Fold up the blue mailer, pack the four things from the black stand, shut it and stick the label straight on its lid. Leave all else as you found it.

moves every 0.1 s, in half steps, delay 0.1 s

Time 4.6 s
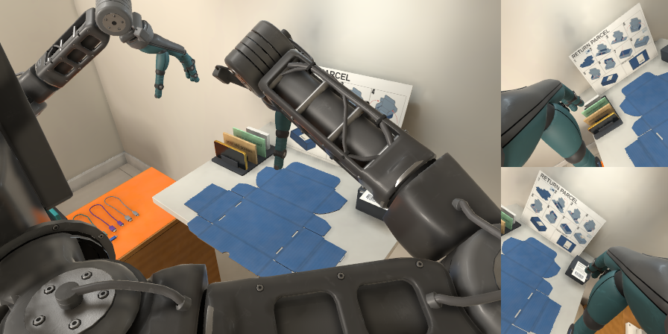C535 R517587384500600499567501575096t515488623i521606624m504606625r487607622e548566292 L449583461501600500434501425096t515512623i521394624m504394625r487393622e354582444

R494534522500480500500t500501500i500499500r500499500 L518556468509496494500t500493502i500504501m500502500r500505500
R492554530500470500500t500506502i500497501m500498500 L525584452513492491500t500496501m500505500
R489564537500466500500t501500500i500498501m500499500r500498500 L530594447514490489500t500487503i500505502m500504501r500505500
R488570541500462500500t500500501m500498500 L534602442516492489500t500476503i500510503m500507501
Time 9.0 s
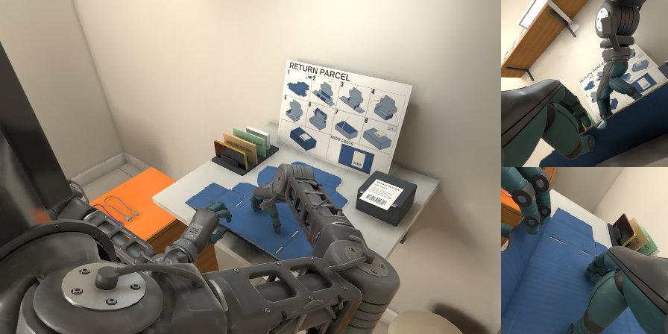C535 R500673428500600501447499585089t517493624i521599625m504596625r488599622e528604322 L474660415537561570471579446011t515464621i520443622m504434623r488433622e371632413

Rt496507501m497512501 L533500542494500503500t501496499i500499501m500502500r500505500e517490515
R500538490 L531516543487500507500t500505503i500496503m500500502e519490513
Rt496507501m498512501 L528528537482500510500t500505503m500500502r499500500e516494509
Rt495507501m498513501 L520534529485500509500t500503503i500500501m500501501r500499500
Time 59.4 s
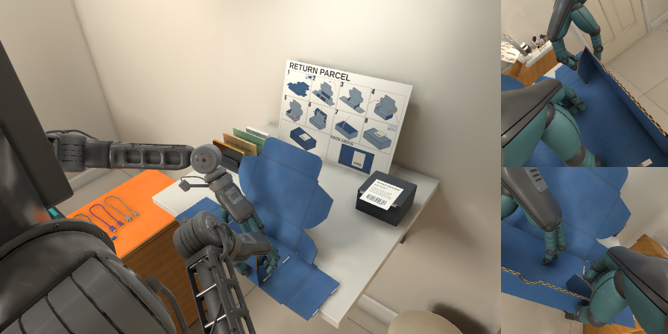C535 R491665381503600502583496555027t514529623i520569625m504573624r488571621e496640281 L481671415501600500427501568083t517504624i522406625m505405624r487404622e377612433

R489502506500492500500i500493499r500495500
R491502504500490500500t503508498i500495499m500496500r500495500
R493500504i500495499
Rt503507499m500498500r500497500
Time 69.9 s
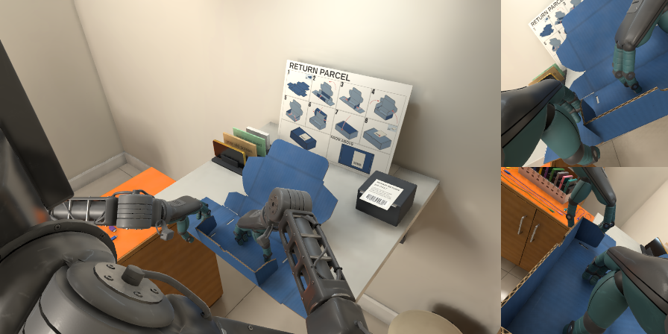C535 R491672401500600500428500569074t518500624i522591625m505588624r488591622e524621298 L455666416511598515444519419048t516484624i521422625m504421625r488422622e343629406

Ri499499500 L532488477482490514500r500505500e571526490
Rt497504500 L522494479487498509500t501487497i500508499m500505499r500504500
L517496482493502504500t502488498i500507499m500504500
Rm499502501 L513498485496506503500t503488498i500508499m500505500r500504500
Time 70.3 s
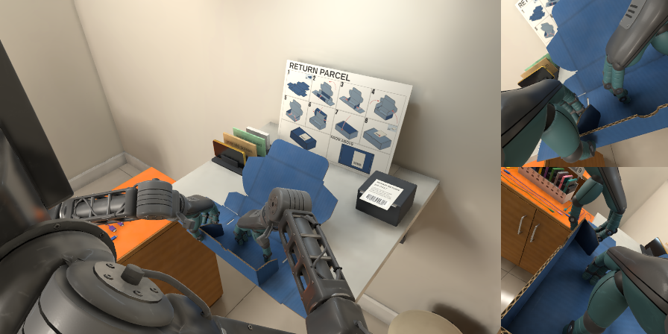C535 R491672401500600500428500569074t518500624i522590625m505588624r488591622e524621298 L461664412502600504449505414032t514474623i520429624m504425624r488427622e358635404

L512498487498508500500t503490498i500507499m500505500r500504500
L508500490500508500500t503491498i500507499m500505500r500505500
L506502491500508500500t503490498i500505499m500504500r500504500
Rt497504501 L508502490500508498500t504490498i500504500m500503500r500504500
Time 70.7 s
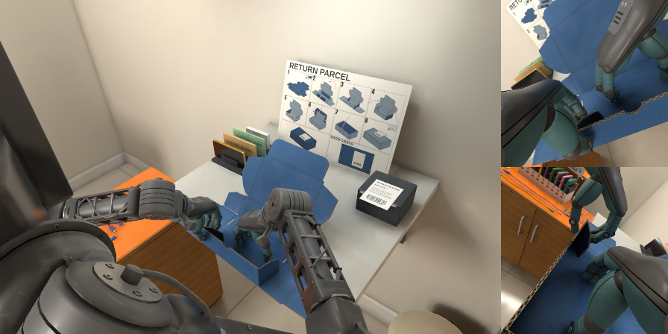C535 R491672401500600501428500569074t518500624i522590625m504588624r488591622e524621298 L463664410501600503445503417019t513468622i520437624m504431624r488432622e360636404

L506500491500508498500t504489498i500504500m500503500r500503500
L505500495m500503500r500503500
L504494499t505489497i500504499m500503499r500503500
L504474501t505489497i500504499m500503499r500504500
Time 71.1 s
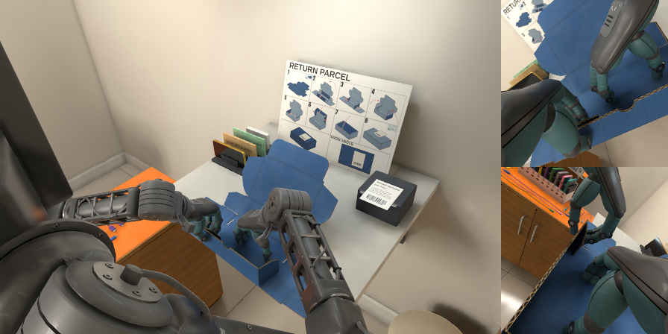C535 R491672401500600500428500569074t518500624i521590625m504588624r488591622e524621298 L463664408501600502441503419013t512466622i520440624m504435624r488436622e360636404

L503454506t504492498i500502499m500502500r500502500
L498446513t499498499i500499500m500499500r500499500
L492450520502502498500t497501500i500497501m500497501r500496500
L487460525502504500500t497503500i500495501m500494501r500494500
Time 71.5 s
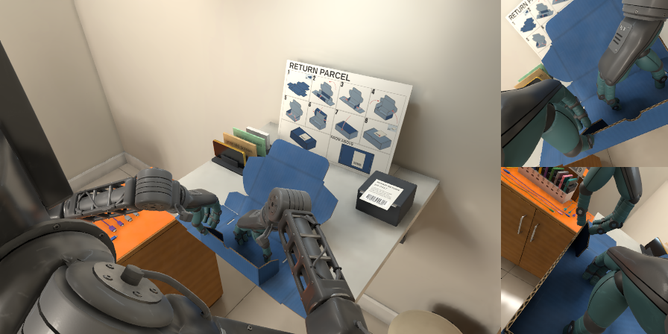C535 R491672401500600500428500569074t518500624i521590625m504588624r488591622e524621298 L463656410502600502441503419012t514465623i520441623m504436624r488438622e361635405

L484472522500506500500t500508501i500493501m500496501r500492500
L488486513500504500500t502508501i500493501m500497501
L494496501t502506501i500494501
Lt502504501
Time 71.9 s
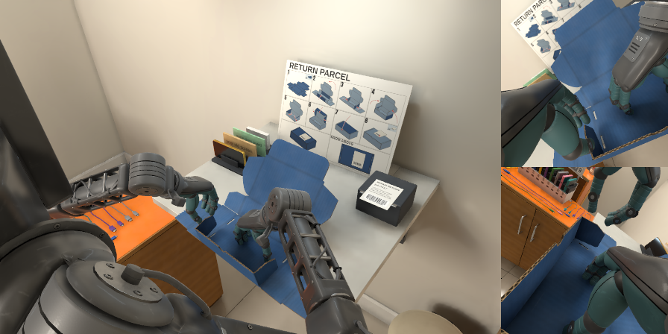C535 R491672401500600500428500569074t518500624i521590625m504588624r488591622e524621298 L461651413502600503439504421025t513473623i520433625m504431625r488430622e360633408

Li501498500m500499500
Lt501502500
hold
Lt500501500
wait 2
L488502521500524498500t500502500i500497500m500497500r500498500e461472530
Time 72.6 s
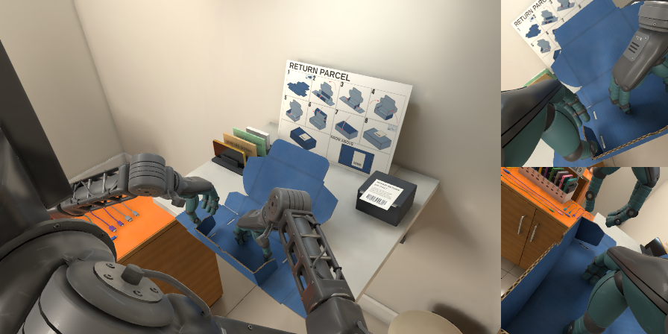C535 R491672401500600500428500569074t518500624i521590625m504588624r488591622e524621298 L461651413502600503439504421031t515476624i521430625m504430625r488429622e359633408

L480504543502550498500t500506500i500494500m500494500r500495500e423442554
L472506563501570496500t500505500
L474508564501580496500t500506500i500495500m500495500r500495500
L474508566499582494500t500504500i500496500m500496500r500496500
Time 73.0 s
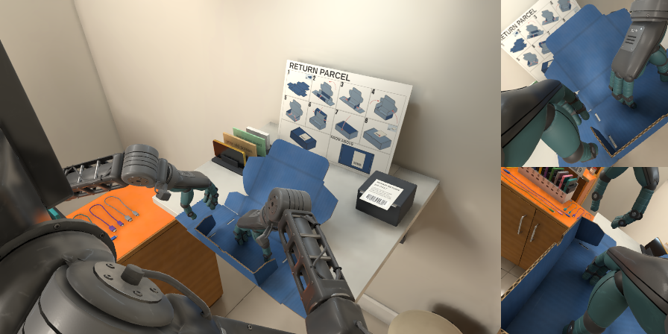C535 R491672401500600500428500569074t518500624i521590625m504588624r488591622e524621298 L459652421504600503419505442040t515481624i521425625m504425625r488425622e348624417

L475506568499580494500
L481508571499572494500t500505500i500495500m500495500r500495500
L488512574497566494500t500503500i500497500m500497500r500497500
L501518577492552500500t500506500i500494500m500494500r500494500
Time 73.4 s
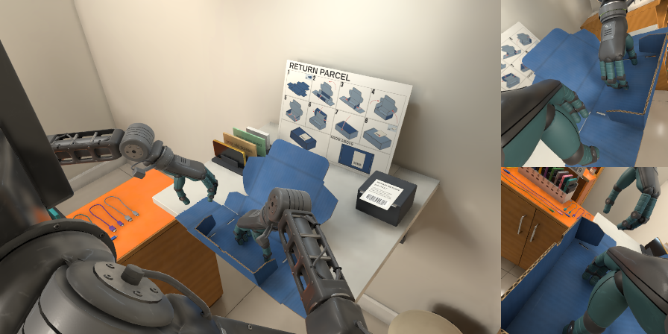C535 R491672401500600500428500569074t518500624i521590625m504588624r488591622e524621298 L454653434507600500400507494049t515485624i521421625m504421625r488421622e337605427

L512524581491534504500t500503500i500497500m500497500r500497500
L524532579487522509500t500507500i500494500m500494500r500494500
L528536580486518511500t501503500i500498500m500498500r500497500
L534536577488514513500t501506500i500494500m500494500r500494500
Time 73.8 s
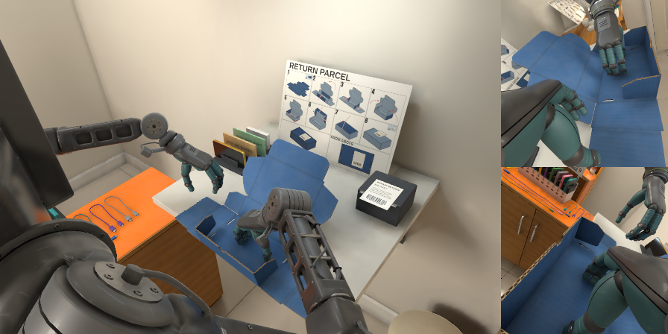C535 R491672401500600500428500569074t518500624i521590625m504588624r488591622e524621298 L456658451504600492402506521060t514490624i521416625m504415625r488415622e347606432

L535536564490512512500t500503500i500497500m500497500r500497500
L540536527494508509500t500504500i500496500m500496500r500496500
L543534490497504505500
L526526464497502494500
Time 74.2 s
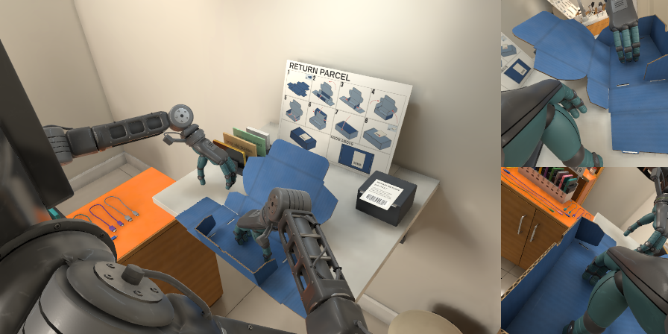C535 R491672401500600500428500569074t518500624i522590625m504588624r488591622e524621298 L464665463496599484404501529070t515496624i521411625m504411625r488410622e367610435

L501512461494500481500r500500499
L474502460495502476500
L463496456497508476500t500498500i500502500m500502500r500502500
L466494450502516479500t500498500
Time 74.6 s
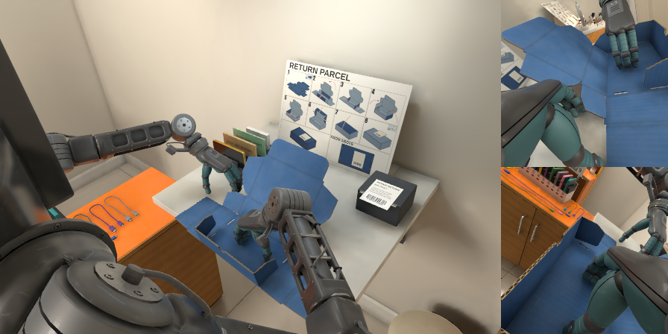C535 R491672401500600500428500569074t518500624i522590625m504588624r488591622e524621298 L466667456505598481405511530073t515497624i521409625m504409625r488409621e364614432

L473496446506522480500t500496500i500504500m500504500r500503500
L486496442508526480500t500495500i500504500m500501500
L498496439506528478500t500489500i500506500m500503500r500503500
L504496440502522481500t501484499i500509500m500505499
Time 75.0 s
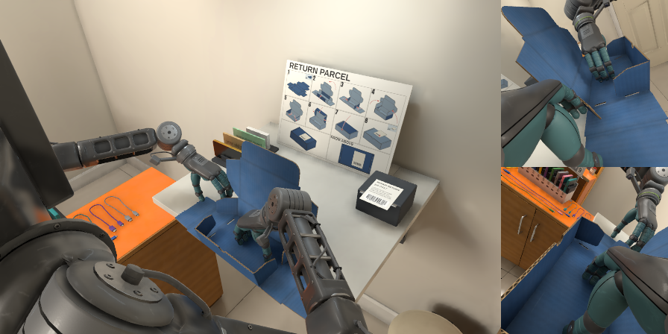C535 R491672401500600500428500569074t518500624i522590625m504588624r488591622e524621298 L462666446517597483413523544066t515493624i520413625m504412625r488412621e355615428

L509498441501514485500t500501500i501499500m500502500
L513500440500502490500
L517502444499490496500
L525502450501476504500m500497500e487500496
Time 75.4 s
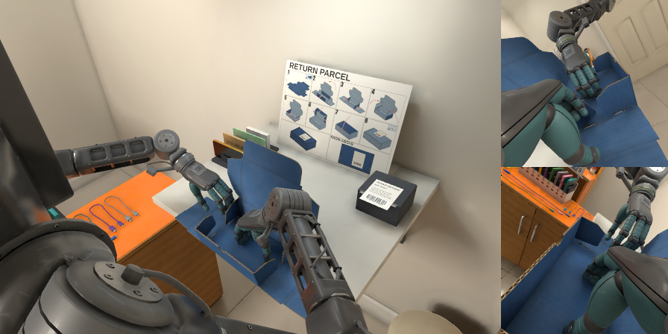C535 R491672401500600500428500569074t518500624i522590625m504588624r488591622e524621298 L464665434526595483421531553057t515488624i521416625m504416625r488414622e352618425

L537504458504466511500
L543504469507464517500t500501500
L545506479508470521500
L543506490509474523500m500501500
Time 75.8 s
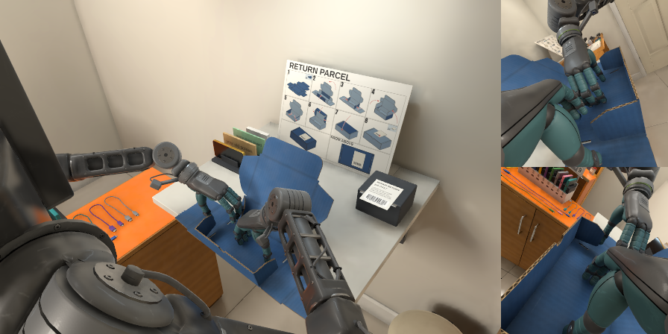C535 R491672401500600500428500569074t518500624i521590625m504588624r488591622e524621298 L471666426522597490410524536062t515492624i521415625m504414625r488415622e352618425

L539508492509476523500r500499500
L507498496503492506500
L467488500495514485500t500499500i500501500m500502500r499500500
L436474508491528475500t500495500i500504500m500501500r500501500
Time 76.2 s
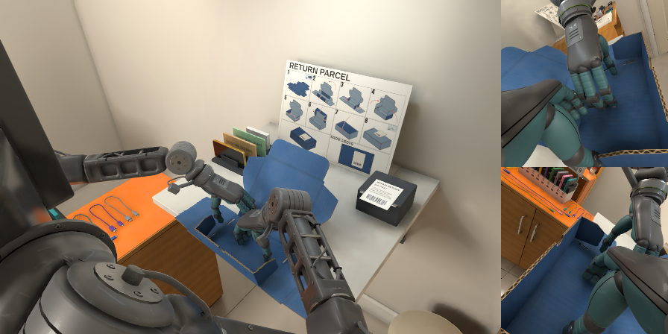C535 R491672401500600500428500569074t518501624i521591625m504589624r488591622e524621298 L478666425512599497404512524062t515492624i521415625m504414625r488415622e360620425

L435462513491532475500t500490500i500506500m500502500r500504500
L446448515492532481500t501485499i500509500m500504500
L456442515494530489500t501485499i500509500m500506500r500505500
L478448514499526504500t500502500i500501500m500502500r500502500
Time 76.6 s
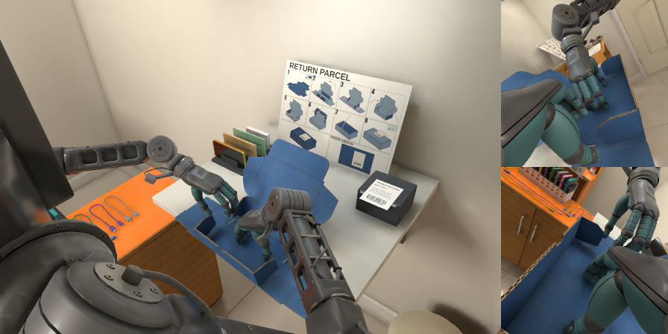C535 R491672401500600500428500569074t518500624i521590625m504588624r488591622e524621298 L466659427525596488413528541049t515483624i521421625m504417625r488417622e347614427

L503464516505524517500t499501500i500501500m500501500r500506500
L527478513512522530500t499505500m500505500
L539486513516522540500t500499500i500503500m500503500r500503500
L545490512519520545500t500499500i500504500m500505500r500504500
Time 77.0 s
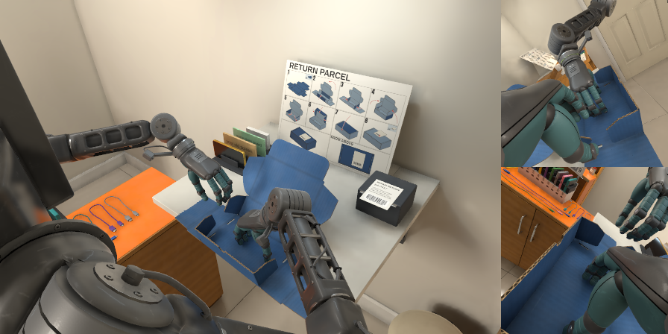C535 R491672401500600500428500569074t518500624i521590625m504588624r488591622e524621298 L465651430514598487420519557043t515480624i521424625m504421625r488423622e354611432

L547490511521520547500t500497500i500504500m500505500r500505500
L543492510521518543500t500497500i500504500r500505500
L536494509517516535500m500505500
L521498504511510522500t500498500m501500500
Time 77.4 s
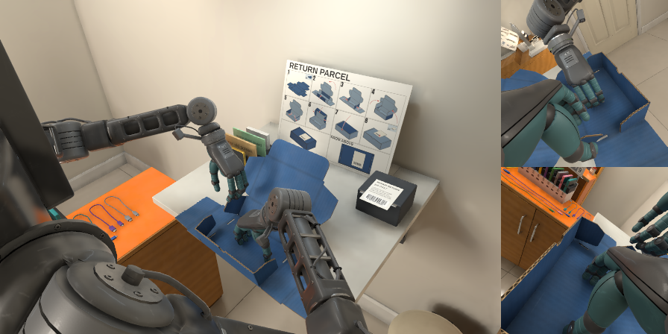C535 R491672401500600500428500569074t518500624i521590625m504588624r488591622e524621298 L474649433482598501428486568035t515478624i521429625m504427625r488428622e380606437

Lt500500501m500502500
Lt500497500i500502500
L498502498500500500500t500499500i500500501
L498500498i500499500
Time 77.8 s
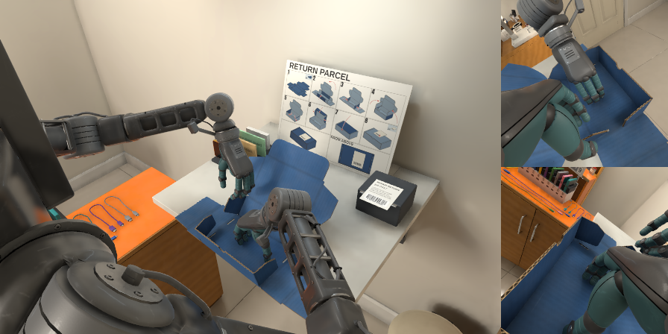C535 R491672401500600500428500569074t518500624i521590625m504588624r488591622e524621298 L476648435473596507433476570032t515477624i521431625m504430625r488429622e388604437

L498502498i500499500r500501500
L500514498
L502528502
L502536502i500501500
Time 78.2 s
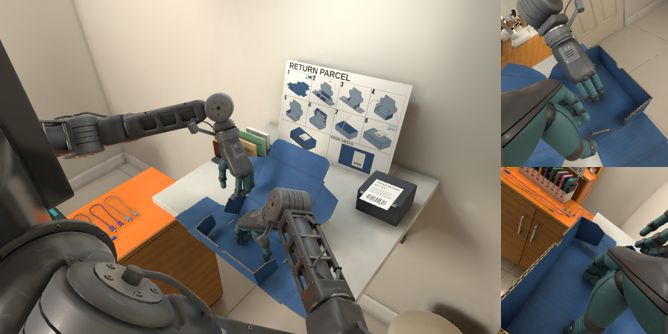C535 R491672401500600500428500569074t518500624i521590625m504588624r488591622e524621298 L476649435473596507433476570031t515476624i521430625m504430625r488430622e388604437

L501538504i499500500
L501538504t500496500i500502500m500501500
L503538504t500499500i500502500m500502500r500502500
L502526502t500496500i500505500m500504500r500505500
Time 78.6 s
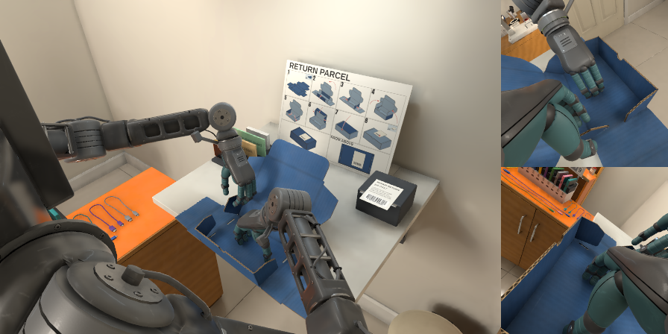C535 R491672401500600500428500569074t518500624i521590625m504588624r488591622e524621298 L477656436473596507433476570030t515475624i521431625m504430625r488430622e389606436

Lt500496500i500505500m500504500r500505500
L498502498i500505500m500504500r500505500
Lt500497500i500505500m500505500r500505500
Lt500497500i500505500r500505500
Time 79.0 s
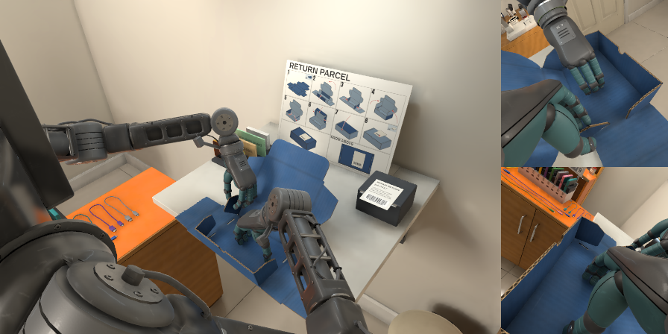C535 R491672401500600500428500569074t518500624i521590625m504588624r488591622e524621298 L478660436473596507433476570020t515470624i521436625m504435625r488435622e390607435

Lt499497500i500505500m500505500r500505500
Lt499496500i500505500m500505500r500505500
Lt500496500i500505500m500505500r500505500
Lt500496500i500506500m500505500r500505500
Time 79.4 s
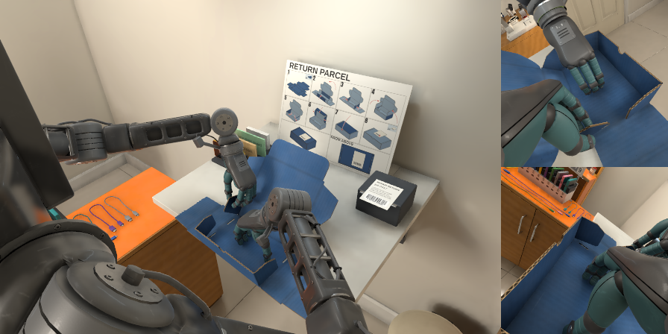C535 R491672401500600500428500569074t518500624i521590625m504588624r488591622e524621298 L478660436473596507433476570011t515467624i521442626m504441625r488442622e390607435

Lt500496500i500506500m500505500r500505500
Lt500498500m500505500r500501500
Lt501495498i500504498m500501499r500502499
Lt502479492i499511495m501504497r501505498
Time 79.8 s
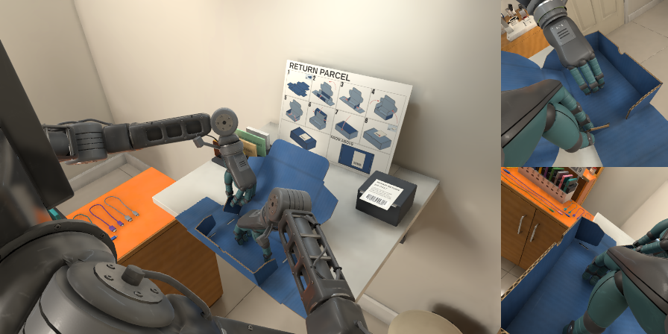C535 R491672401500600500428500569074t518500624i521590625m504588624r488591622e524621298 L478659436473596507433476570003t515465625i521448626m504446626r487445623e390607435

Lt505465482i498519490m501508494r501506497
Lt506462479i498522488m501511494r501507497
Li498523487m500511494
hold
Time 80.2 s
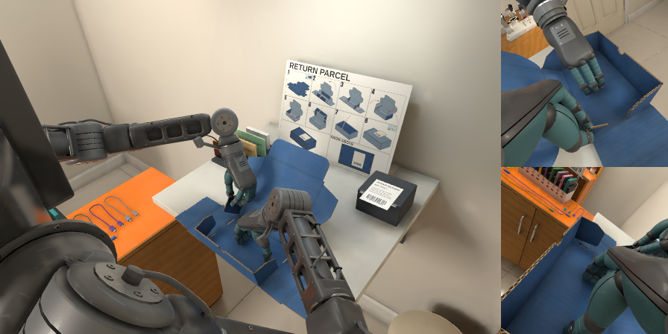C535 R491672401500600500428500569074t518500624i521591625m504588624r488591622e524621298 L478660436473596506433476570000t515461623i521449625m505446624r488446622e390607435

Li498523488
hold
hold
hold
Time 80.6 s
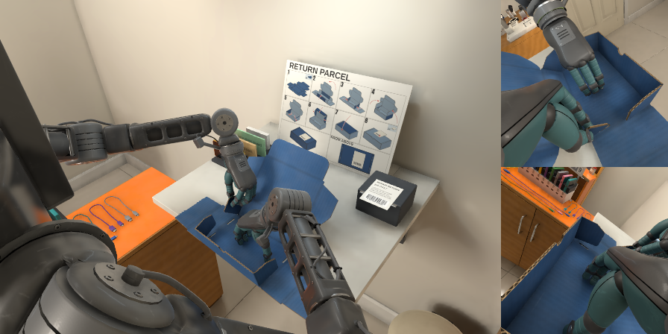C535 R491672401500600500428500569074t518501624i521591625m504588624r488591622e524621298 L478660436473596506433477571000t515461623i521449625m503446624r487446622e390607435

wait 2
L494502503502500500500
L489504496509500494500
L481508487518500486500
R504516487 L476512480522500479500
R505484485 L473516477524500477500
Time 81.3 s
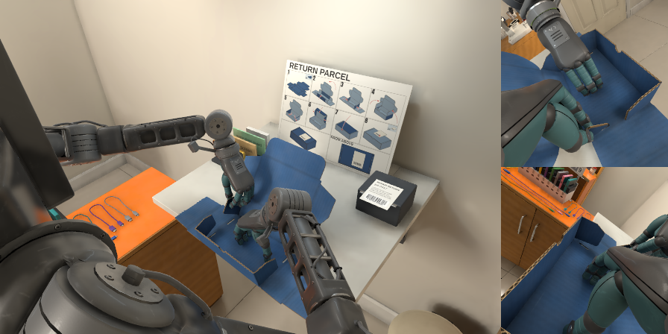C535 R491672401500600500428500569074t518501624i521591625m504589624r488591622e524621298 L477660434480597513432476569000t515461623i521449625m503447624r488447621e386608435

R507442484 L475520478522498479500
R508400488i500499500m500498500r500499500e531466492 L480520480521498482500
R517404480505502503500t500502500i500497500e532466477 L487516488514500489500t504464479i498525486m502508496r500501500
R524430467507502507500t500500499m500498500r500498500 L493512493506500497500
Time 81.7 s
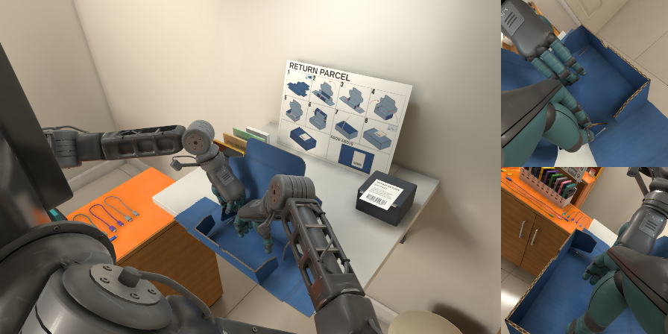C535 R493659398501600500428500570071t515504625i521590625m504590625r488591622e528618296 L474662431494596528428477565000t516461623i521448626m503449623r488450620e373610435

R532464447511500512500t500503499i500497500m500497500r500496500
R540480435513500514500t500503500i500497500m500498500r500494500 L496508499
R545492428513502516500t501517500i500489500m500494500
R545496426515502515500t500506500i500495500r500495500
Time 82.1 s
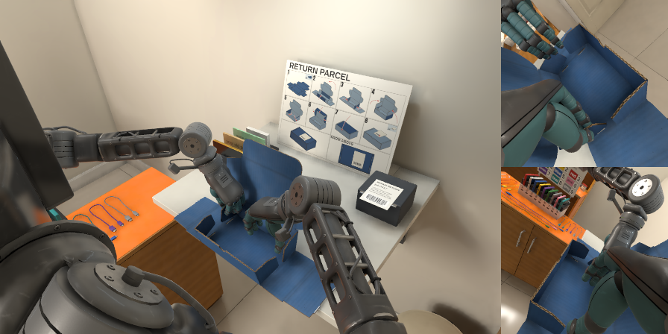C535 R500651387493599508429489570064t515507624i521585625m504587625r488586622e532613283 L473662431495596529428477565000t516461623i521448625m505449623r488449620e371610435

R545498426516502517500t500503500i500497500m500495500r500496500
R546496426516502517500t500501500i500498500r500494500
R547498428516502517500t500501500m500498500r500498500
R543500428518502517500t500507500i500496500m500498500r500496500
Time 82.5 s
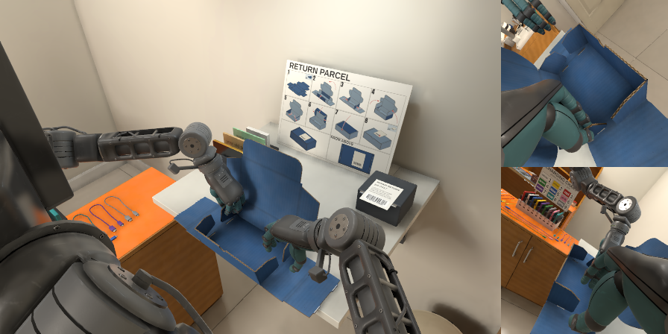C535 R509650373481596520433473569051t515515624i521579625m504581625r488580622e532608263 L473662431495596529428477565000t516461623i521448625m505449623r488449620e371610435

R538508433520504517500t500501500i500498500m500498500 Lt503464480m500507497
R534514436522506518500t500504500i500497500m500498500r500496500
R525532442531512524500t500513498i500492499m500495499e470484439
R519550443540518529500t500501500i500499500m500499500e450514445
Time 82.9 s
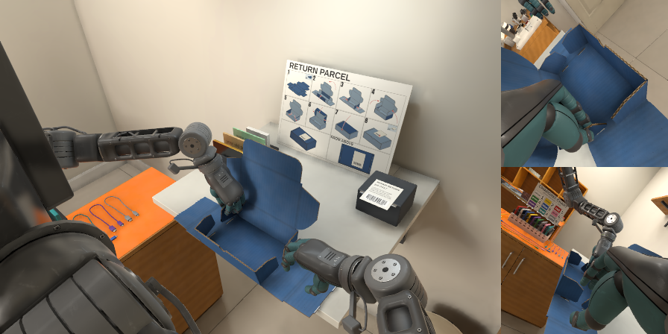C535 R516651360471589535440455566044t515519624i521575625m504579625r488576622e528602247 L473662431495596529428477565000t516461623i521448625m505448623r488449620e371610435

R512570447549524533500i500501500m500497500e412568456
R506586450556528536500
R501594451560532537500
R499594453560532537500
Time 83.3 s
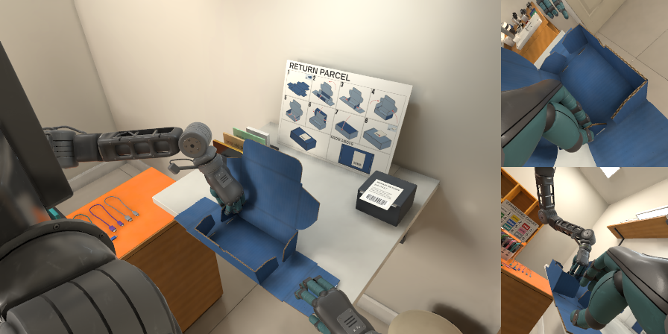C535 R518664351462562568465422551041t515520624i521575625m504576625r488575622e513612238 L473662431495596529428477565000t516461623i521448625m505449624r488449620e371610435

R495580462551528531500e394600560
R493562477540520525500e419578567
R494538489523512516500e451548550
hold
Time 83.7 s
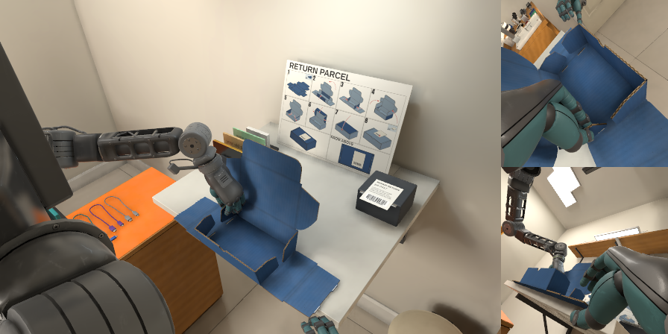C535 R519677344467528590490404526041t515519624i521575625m504575625r488575622e491632247 L473662431495596529428477565000t516461623i521448625m505449624r488449620e371610435

R496502501
hold
R496500501500498500500
hold
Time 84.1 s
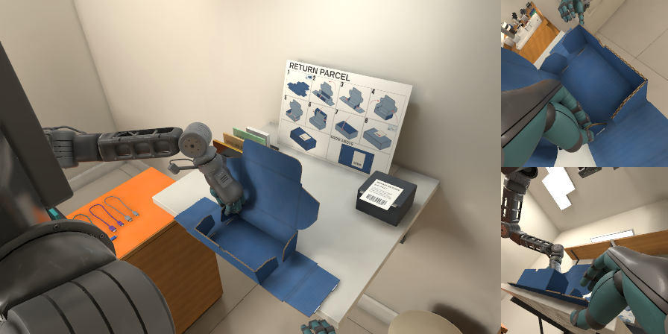C535 R518678344468526591492403525041t515519624i521575625m504575625r488575622e488635250 L473662431495596529428477565000t516461623i521448625m505449624r488449620e371610435

hold
R504526509500498500500e497518535 Lt502463479i498526485
R506548521e495530568
R504556532500496500500e500532584
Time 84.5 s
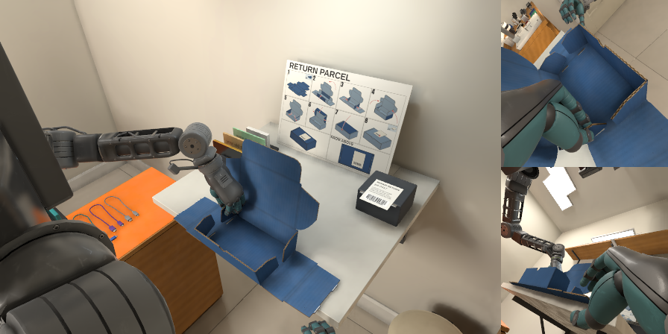C535 R519681345467526591491403524041t515519624i521575625m504575625r488575622e488636252 L473663430495596529428477565000t516461623i521448625m505449623r488450620e371610435

R498548531500496500500
R487528529
R476508531e478512525
R473494528e469510508
